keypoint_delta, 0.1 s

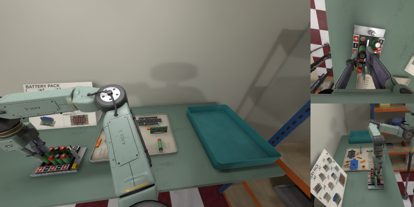R -498 444 246, 0 100 0, -23 0 97, 19. Base. Camera 561, 0 58 81, 100 0 0

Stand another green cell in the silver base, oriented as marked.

R501503500496500519504500481
